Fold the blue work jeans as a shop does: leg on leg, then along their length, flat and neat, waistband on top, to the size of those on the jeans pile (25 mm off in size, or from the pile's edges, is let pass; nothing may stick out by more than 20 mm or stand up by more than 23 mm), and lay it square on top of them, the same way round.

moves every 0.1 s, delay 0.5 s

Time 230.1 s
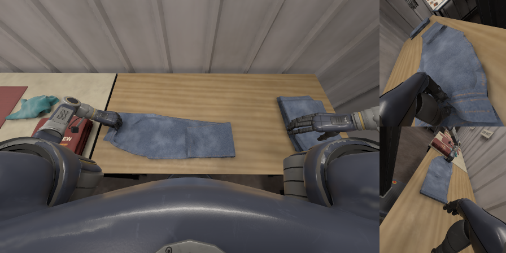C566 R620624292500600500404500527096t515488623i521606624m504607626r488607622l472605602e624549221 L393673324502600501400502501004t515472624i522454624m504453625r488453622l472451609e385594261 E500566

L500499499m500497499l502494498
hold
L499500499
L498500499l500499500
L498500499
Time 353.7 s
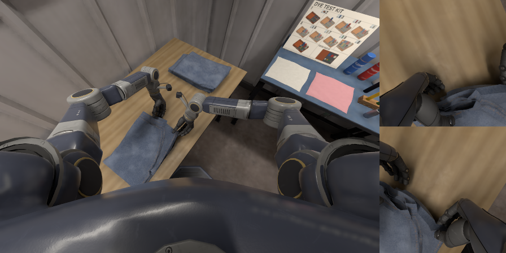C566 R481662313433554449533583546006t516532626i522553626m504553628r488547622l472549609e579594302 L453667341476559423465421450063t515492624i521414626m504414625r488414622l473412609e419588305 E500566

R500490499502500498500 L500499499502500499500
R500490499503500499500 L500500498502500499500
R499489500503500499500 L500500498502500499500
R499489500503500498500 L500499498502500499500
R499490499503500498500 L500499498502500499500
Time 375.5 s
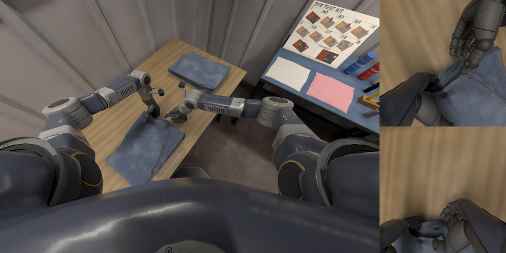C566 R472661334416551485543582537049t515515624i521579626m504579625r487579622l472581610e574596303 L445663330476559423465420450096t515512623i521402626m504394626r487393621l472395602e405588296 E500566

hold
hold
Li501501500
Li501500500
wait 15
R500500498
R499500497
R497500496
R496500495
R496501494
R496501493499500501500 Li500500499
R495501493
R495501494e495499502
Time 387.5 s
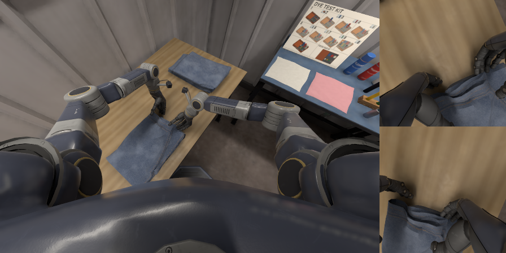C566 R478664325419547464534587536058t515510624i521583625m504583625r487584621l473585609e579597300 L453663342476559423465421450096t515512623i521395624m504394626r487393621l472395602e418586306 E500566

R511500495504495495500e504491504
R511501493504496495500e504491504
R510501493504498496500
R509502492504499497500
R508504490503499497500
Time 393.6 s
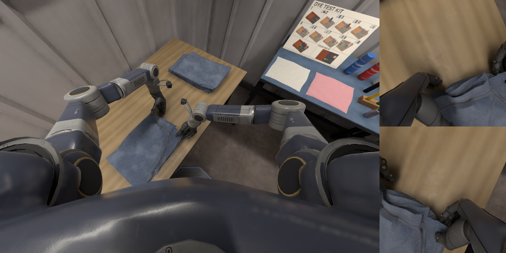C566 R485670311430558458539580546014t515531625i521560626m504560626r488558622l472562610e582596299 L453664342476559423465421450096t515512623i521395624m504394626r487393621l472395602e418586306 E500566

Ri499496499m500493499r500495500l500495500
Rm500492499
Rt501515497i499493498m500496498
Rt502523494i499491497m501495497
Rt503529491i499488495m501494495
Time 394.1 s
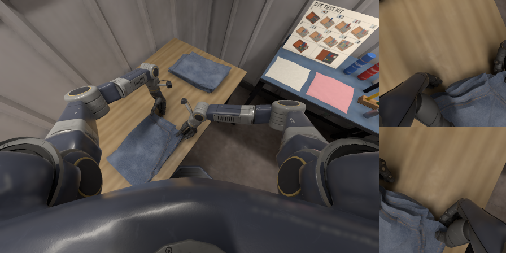C566 R486670311430558458539580546008t515531626i522554627m504554627r487551622l472552610e582596299 L453664342476559423465421450096t515512623i521395624m504394626r487393621l472395602e418586306 E500566

hold
hold
hold
R501498499m501491496 L501499498500499500500
R501496499 L501499498500498500500
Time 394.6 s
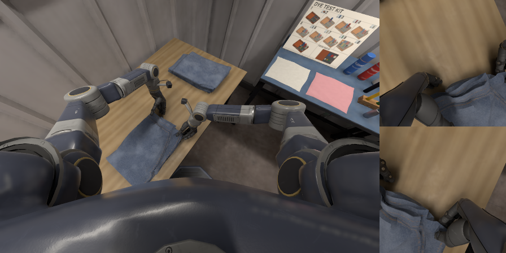C566 R485670311430558458539580546006t515532626i521553626m504553627r487548622l472549610e582596299 L453664342476559423465421450096t515512623i521395624m504394626r487393621l472395602e418586306 E500566

R501494500 L502499497499497500500
R501493501501500500500 L504498496499496500500
R501491501 L505498496500496499500
R501490501501500500500 L505499496500496499500
R501490501 L505499496499497500500
R501490500501500499500 L505499496500498500500
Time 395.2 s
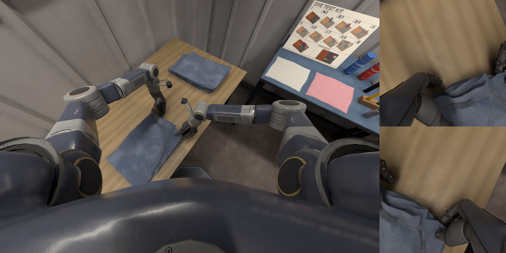C566 R486669312430558458539580546006t515533626i522553627m504554627r487548622l472549610e583595299 L454663341478558422466420450096t515512623i521395624m504394626r487393621l472395602e418587305 E500566

R501490500 L505499495
R500489500502500500500 L505499495
R500489500502500500500e500492505 L505499495
R500490500501500499500 L505500495
R498490500501500499500 L505500494
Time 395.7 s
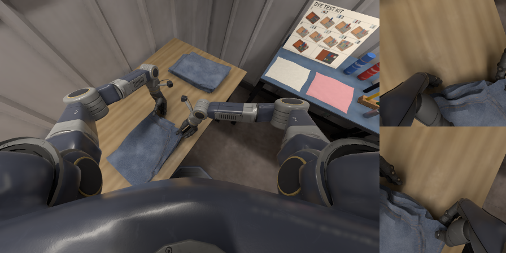C566 R486665312431559459539579547006t515533626i522553626m504554627r487548622l472549610e584593300 L457663340483558420469420449096t515512623i521395624m504394626r487393621l472395602e418587305 E500566

R498490501 L505500494
R498491500501500499500 L504501495
R498491500502500499500 L504501495
R499493500 L503500496
R500495500 L502499497
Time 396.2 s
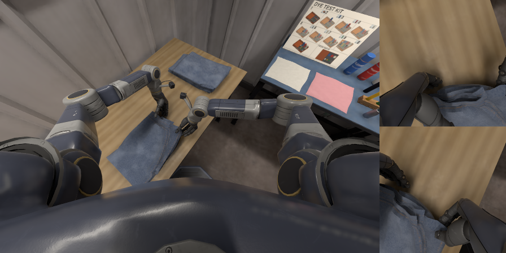C566 R485659313432562461541577550006t515533626i522553627m504554627r487548622l472549610e584590303 L459663337483558420469420448096t515512623i521395624m504394626r487393621l472395602e417588304 E500566

L502499498
hold
hold
hold
R500495499501500500500 L501500498
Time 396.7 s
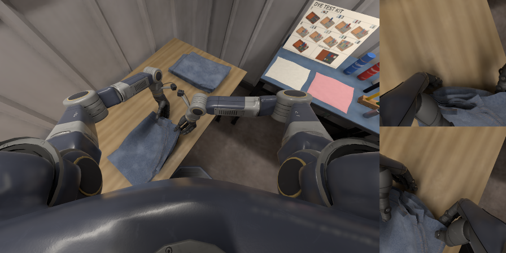C566 R484656313433563462542575551006t515533626i522554627m504554627r487548622l472549610e583588304 L461664336483558420469420448096t515512623i521395624m504394626r487393621l472395602e417589303 E500566

R499492499501500499500 L502500497501499499500
R499491499 L503500497502499498500
R499491499501499499500 L502500497502500498500
R499491499 L501500497502500499500
R499492500501500500500 L501500497502500499500
R500494500 L500500495502500499500
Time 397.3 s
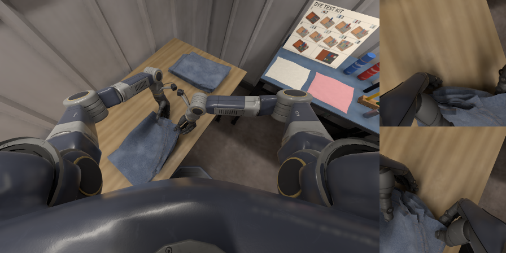C566 R484654314433564462542575551006t515533626i522554627m504554627r487548622l472549610e582587305 L462664335484558421469421448096t515512623i521395624m504394626r487393621l472395602e416589303 E500566

R500495499501500500500 L499500493501500499500
L498500492
L496500492
L496499493
L496499493
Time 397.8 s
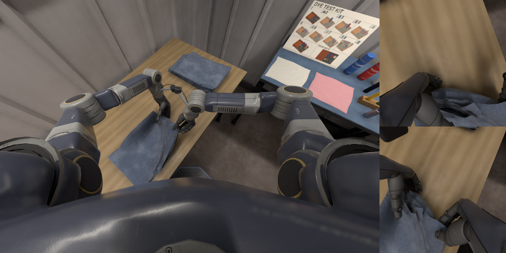C566 R483650314434565463543573553006t515533626i522554627m504554627r487548622l472549610e581586306 L462664334486562423467424445096t515512623i521395624m504394626r487393621l472395602e413590300 E500566

L496500492e494498498
Re500497502 L496500492
L496499493
L497499492
L496499492499500501500i501500500
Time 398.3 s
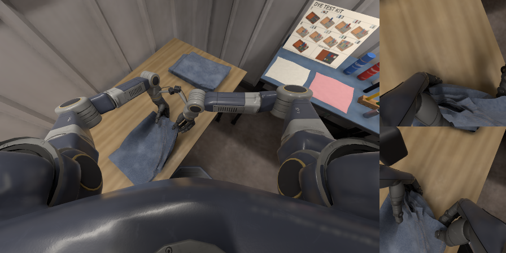C566 R482650314434566463543573553006t515533626i522554627m504554627r487548622l472549610e581586306 L460665331487562423466424444096t515512623i521395624m504394626r487393621l472395602e410591297 E500566

L496499492498500501500
L496498493498500501500
L496498493498500502500i500499500
L496499493498500502500
L497499493498500502500
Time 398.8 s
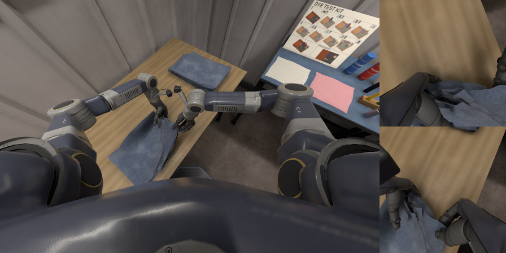C566 R482649314434565463543573553006t515533626i522554627m504554627r487548622l472549610e581585307 L458664327486562423466424444096t515512623i521394624m504394626r487393621l472395602e406591295 E500566

L498499494i500499500
L499499497m501500499
hold
Lr500500501
hold
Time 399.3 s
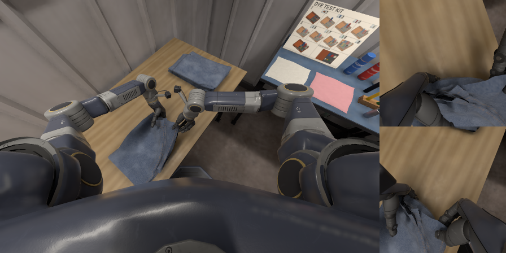C566 R482649314434565463543573553006t515533626i522554627m504554627r487548622l472549610e581585307 L456664324485559421468421447096t515512623i521394624m504394626r487393621l472395602e405591294 E500566

R502501499 Li499500500
R503503499
R504505499499501501500 L500499499m500500501r500501500
R504507499
R504508498498500501500 L499499499r500501500
R505508498498500501500 L499499499499500500500m499501500
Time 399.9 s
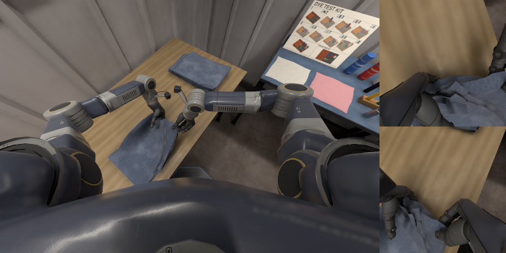C566 R483650314434565463543573553006t515533626i522554627m504554627r487548622l472549610e581585307 L455664323484559420469421448096t515512623i521394624m504393625r488392622l472395602e405591294 E500566

R505509499499500501500 L499499499i501500500m499502500
R504510498499500501500 L500499499r500501500
R504510498498501502500 L499499500
R505510498
R505510498498500501500e503502497 L499499499
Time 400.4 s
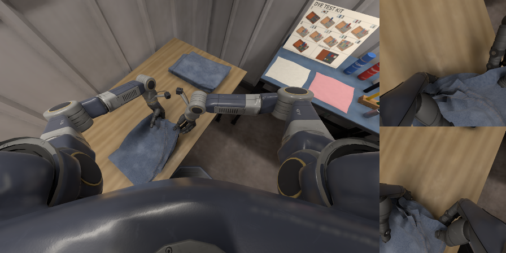C566 R484654313433563462542575551006t515533626i522554627m504554627r487548622l472549610e583587304 L455663323484558420469420448096t515512623i520394624m504393625r488393622l472395602e405590294 E500566

R504509498498500501500 L499498499499500501500m501501500
R504510499498500501500 L499499500i500498499
R504510498498500502500 L499499500
R504509497498500502500 L499499500499500501500r499500500
R504508498 Li499497499
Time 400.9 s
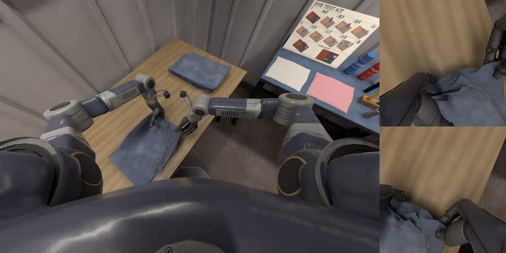C566 R486659313431561460540577549006t515533626i522554627m504554627r487548622l472549610e585590301 L454663324484558420469420448096t515512623i521395624m503394625r488394622l472395602e405590294 E500566

R503506498499500501500 L499499499r499499500
R502504498
L499499499499500501500
hold
L500499499500500500500m499500501
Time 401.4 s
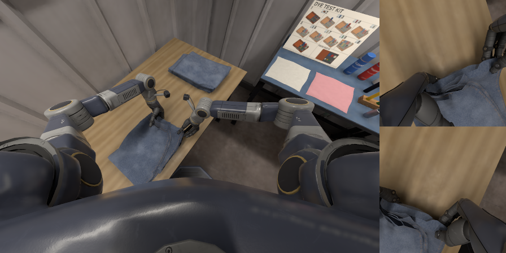C566 R488665312429557458538580545006t515533626i522553626m504554627r487548622l472549610e586593299 L454663324483556419470419450096t515512623i522396625m504394625r488394622l472395602e406590296 E500566

Li500501501
hold
Li500502501r500500499
hold
Li500502501m500502500
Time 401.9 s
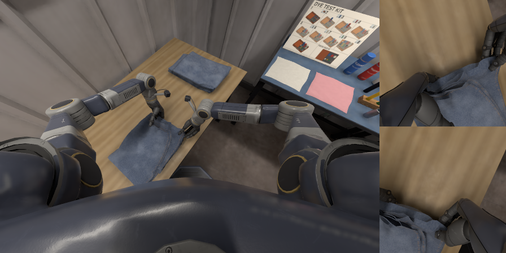C566 R489666312429556458537581545006t515533626i522553626m504554627r487548622l472549610e587594298 L453663324483555419470418451096t515512623i521392623m504393626r487393622l472395602e406590296 E500566

hold
Lt500490502i500506502m500506500r500507501l500504502
L501500500499499501500t500490501
L501501501r500506500
L501501501499500501500t500496500i500505500m500504500r500505500
L502500500498500502500t500495500m500504500r500505500
L502500501t500494500i500504500m500504500r500506500
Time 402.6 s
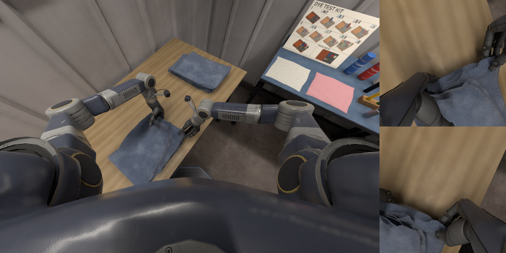C566 R489666312429556458538581545006t515533626i522553626m504554627r487548622l472549610e587594298 L453663324483556419470418451096t515512623i521394624m504394626r487393621l472396602e406590296 E500566

L501501501499500501500t500494500i500505500m500504500r500506500l500496498
L501501500498500501500t500494500i500505500m500504500r500506500
L502501500498500501500t500494500i500505500m500504500r500506500
L502501501499500501500t500495500i500505500m500505500r500506500
L501500501499500502500t500496500i500506500m500505500r499506500
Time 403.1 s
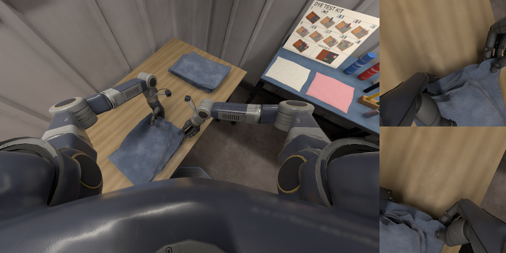C566 R489666312429556458538581545006t515533626i522553626m504554627r487548622l472549610e587594298 L454663326482553417472416453081t515498624i521402625m504401626r488404621l472399604e409590298 E500566

L501500500498500502500t500496500i500506500m500505500r499505500
L501501500t500496500i500506500m500505500r500505500
L501501500499500501500i500506500m500505500r500505500
L501501501498500501500t500497500i500506500m500505500r500505500
L501501501498500501500i500506500m500505500r500505500
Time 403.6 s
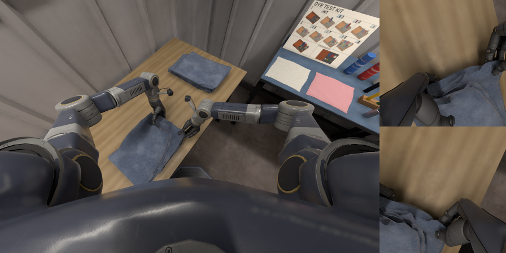C566 R489666312429556458538581545006t515533626i522553626m504554627r487548622l472549610e587594298 L455664326481550416474415455068t515490624i521408625m504407625r488412621l472395602e412590300 E500566

L501501500499500501500t500498500i500506500m500505500r500505500
L501501500499500502500t500498500i500505500m500505500r500505500
L501501500t500497500i500505500m500505500r500505500
L501501500499500501500i500505500m500505500r500505500
L501501500t500498500i500505500m500505500r500505500
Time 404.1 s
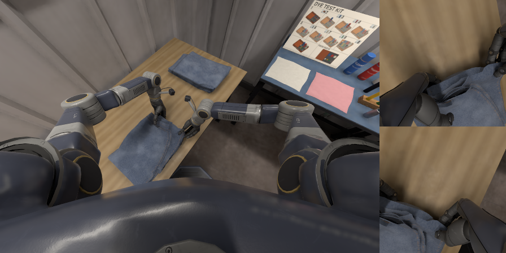C566 R489666312429556458538581545006t515533626i522553626m504554627r487548622l472549610e587594298 L455665327480547414476412458055t515485624i521416625m504415626r488419621l472395602e416590302 E500566

L501501500t500498500i499505500m500506500r500504500
R500500499 L501501500t500497500i499505500m500506500r500505500
L501502500i500505500m500506500r500504500
L501502500500500499500t500497500i500505500m500506500r500504500
L501502500t500497500i500506500m500506499r500505500
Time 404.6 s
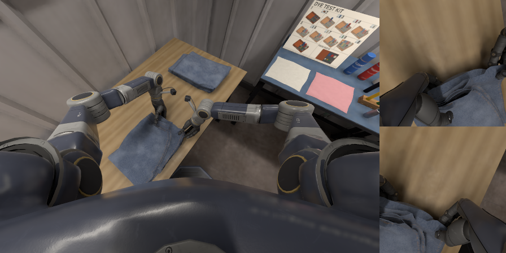C566 R489666312429556458538581545006t515533626i522553626m504554627r487548622l472549610e587594298 L456666328479544413478411460045t515482624i522422625m504422626r488427621l472396602e419590304 E500566

L501502500t500497500i500506500m500506499
L501502500t500497500i500506500m500506500r500505500
L501503500t500497500i500507500m500505500r500505500
L502503500t500496500i500507500m500506500r500505500
L502503499t500496500i500508499m500506499r500505500
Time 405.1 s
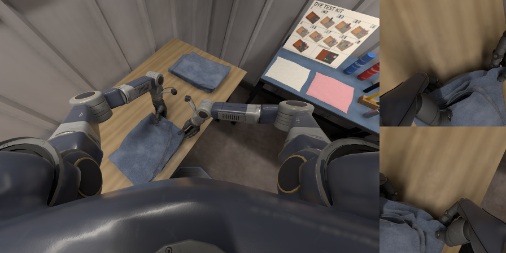C566 R489666312429556458538581545006t515533626i522553626m504554627r487548622l472549610e587594298 L456666329479545413478411459034t515478624i521429626m504430626r488433621l471399604e420590304 E500566

L502503499t500496500i500508499m500506499r500505500
L501503499t500495500i500508499m500506499r500505500
L501503499t500495500i500508500m500506500r500505500
Lt500494499i500508499m500506499r500506500
Lt500498499i499510498m500507499r500506500
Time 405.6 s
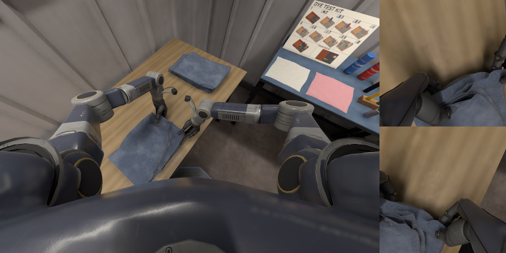C566 R489666312429556458538581545006t515533626i522553626m504554627r487548622l472549610e587594298 L457667330479545413479411459022t515474625i521437626m504438626r488441622l471403606e421590305 E500566

Li499506498m500507499r500506499
Lm500507499
Lm500507499
Lt500492498i500507498m500503498l501506502
Lt500485497i499510497m500504497
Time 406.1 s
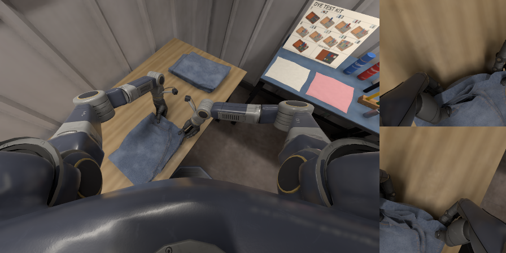C566 R489666312429556458538581545006t515533626i522553626m504554627r487548622l472549610e587594298 L457667331479545413479411459016t515474625i522443627m504444626r488448622l471405607e422590305 E500566

Lt501479494i499513495m500505496l502506502
Lt501479494i499513495m500506496l501503501
hold
Lm501507497
hold
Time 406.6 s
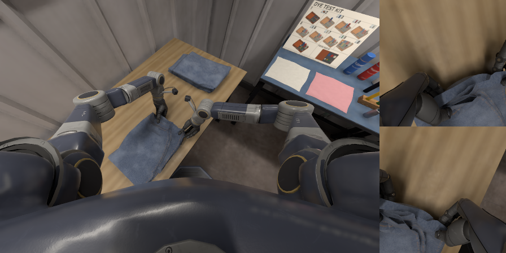C566 R489666312429556458538581545006t515533626i522553626m504554627r487548622l472549610e587594298 L457668331479545414479411459014t515476625i521445627m504448627r488453622l471408608e422591305 E500566

hold
L499499499
hold
hold
hold
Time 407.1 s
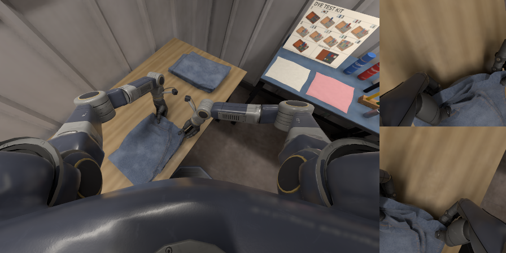C566 R489666312429556458538581545006t515533626i522553626m504554627r487548622l472549610e587594298 L457668330479545413477411460011t515473624i522446626m504447626r488453622l472412609e422591305 E500566

R500497499 L500497498e502496502
R500492499e499491502 L500492498e502490502
R500486499e499485502 L500486499i498513495e502485502
R500481498e500482501 L500480499e502482501
R500475498e500479501 L500474499e500479501
R501475499e500479501 L500475498e500479501
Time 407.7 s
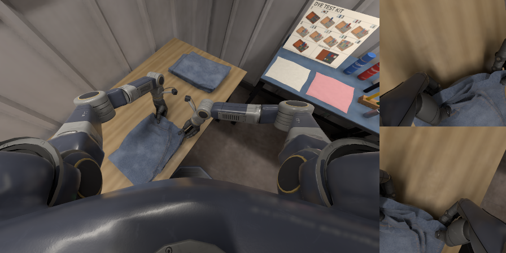C566 R489666312429556458538581545006t515533626i522553626m504554627r487548622l472549610e587594298 L457668330479544413478411460011t515473624i522446626m504447626r488453622l472412609e422591305 E500566

R501479499e500480500 L500478499e502480501
R501480499e499481500 L500480499e504480501
R501479499e499479500 L501478499e503479501
R501478499e499479501 L501477499e503478502
R500479499e499480501 L501478499e503479502
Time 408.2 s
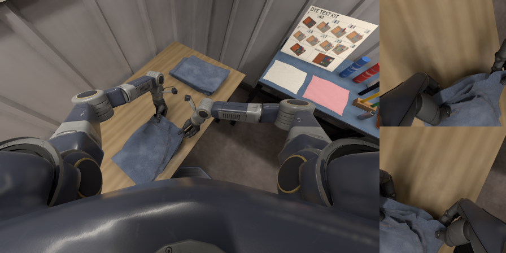C566 R489665312429556458538581545006t515533626i522553626m504554627r487548622l472549610e587593298 L457666330479545413477411460012t515473624i522445627m504447626r488453622l472412609e421590305 E500566

R500479499e499481501 L500479499e503480501
R501480499e499480500 L500480499e503481501
R501480499e499480500 L500479499e504480501
R501481499499500500500e499480500 L501480499e505479502
R500485498e498482500 L501484499e506481502
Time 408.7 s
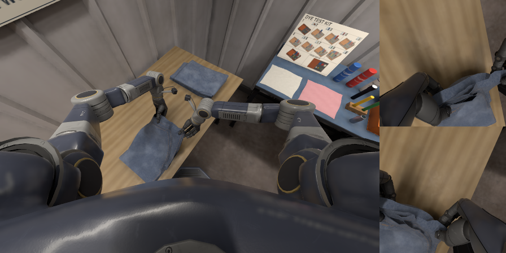C566 R489665312429556458538581545006t515533626i522553626m504554627r487548622l472549610e587593298 L457666330479545413477411460012t515473624i522445627m504447626r488452622l472412609e421590305 E500566

R500492498e498489500 L500491499e506489502
hold
hold
hold
hold
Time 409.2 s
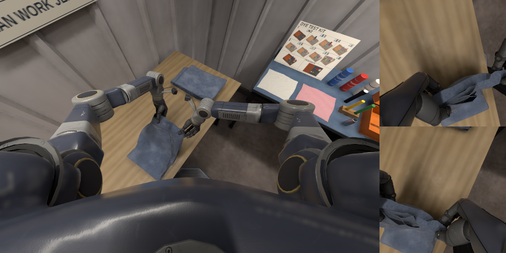C566 R489666312429556457538581544006t515533626i522553626m504554627r487548622l472549610e587594298 L457668330479545413477411460012t515473624i522445627m504447626r487452622l472412609e422590305 E500566

hold
hold
R501497499501500500500 L501496498501500500500
R500495498502500499500 L501494499502500499500
R500493498502500498500 L500493499503500497500
R500492497503500498500 L500491499504500497500
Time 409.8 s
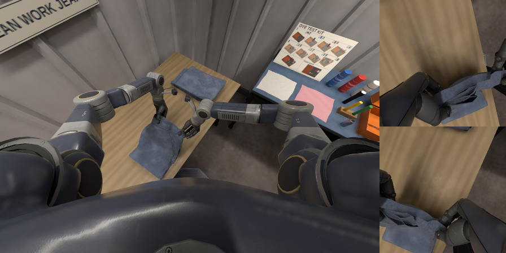C566 R489667312429556457538581544006t515533626i522553626m504554627r487548622l472549610e587594298 L457668330479545413477411460012t515473624i522445627m504447626r487452622l472412609e422590305 E500566

R499490497503499498500 L500489499505500497500
R500489498504499497500 L500488499506500496500t501481495
R500488498504500497500 L500488500506500495500
R500488497504500498500 L501488500506499495500i498514495
R500488498504500497500 L501487499506499496500m501508496
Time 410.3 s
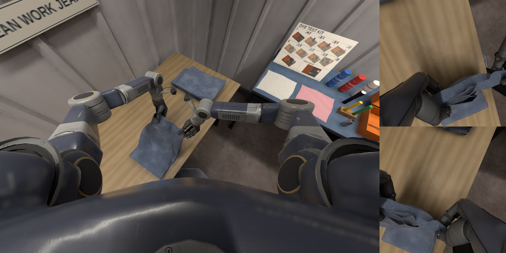C566 R489664312430559459539579547006t515533626i522553626m504554627r487548622l472549610e587593299 L457666330480549415474414456012t515473624i522445627m504447627r487452622l472412609e417590303 E500566

R500488498504500497500e496491508 L500487499505500496500
R500487497504500497500e497491507 L500487500505500496500t501481494
R500487498504500497500e497492506 L501486499506500496500
R500487498504500497500e496492506 L501486499506500496500
R500486497504500497500e496493506 L501485499506500496500
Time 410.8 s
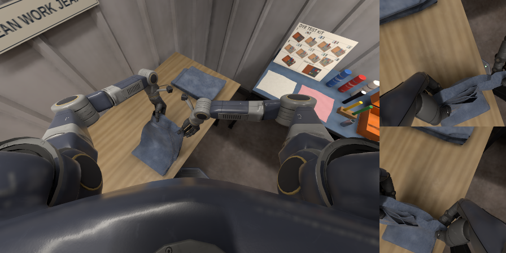C566 R489658311434567464544572554006t515533626i522553626m504554627r487548622l472549610e586589302 L457660331486562423467423445012t515472624i521445627m504446627r487452622l472412609e408589298 E500566

R501485498504500497500e496492506 L501484499506500496500
R501484498504499497500e496490507 L500484500506500496500
R500483498505499497500e495489507 L500482500506500496500e490494494
R500482497505500497500e494489507 L501481500506500496500e490493494
R501480498505500497500e494488507 L501479500505500496500
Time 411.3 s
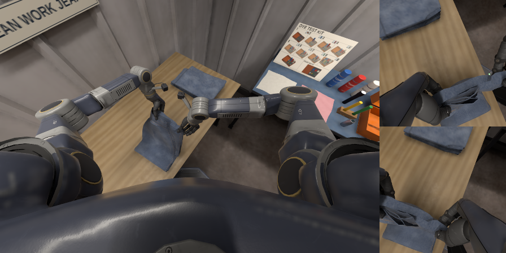C566 R488652311438572469548566559006t515533626i522553626m504554627r487548622l472549610e584585305 L457654331491570430462432437011t515472624i521445627m504446627r487452622l472412609e401588292 E500566

R501478498505499497500e494487507 L502477500505499496500
R502476498505499496500e493485508 L502475500506499496500
R503475499505499496500e493483508 L503474500506499496500
R503475500505499497500 L503474500505499497500
R503475500505498497500 L503473500504499497500
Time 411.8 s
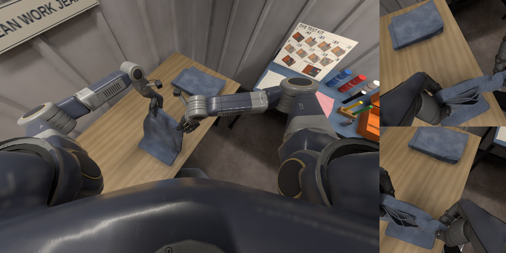C566 R489642311443578476551557565006t515533626i522553626m504554627r487548622l472549610e581579309 L458645332496579438457443430011t515472624i521445627m504446627r488452622l472412609e395585288 E500566

R504475501505498496500 L503473499504498497500
R505475502505498496500 L503474499504498497500
R505476501505497497500e498482503 L503475498504497497500
R506478502505497497500e499482502 L503477497505497496500
R507481502505496497500e503485501 L503480496504496497500
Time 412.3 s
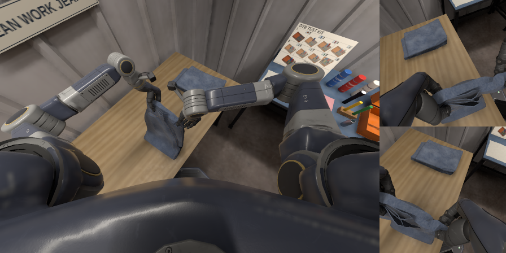C566 R490629312449584483553547571006t515533626i522553626m504555628r487548622l472549610e578570313 L459632333503585447454454424011t515472624i521445627m504446627r488452622l472412609e391582284 E500566

R508484502504494498500e508486499 L504483495503494498500
R509487503503494498500 L504485495503494498500e495496496
R508488503503494499500 L504487495503494498500
R508489503503493499500 L504489495503493499500
R508491502503493499500 L504490494502493499500
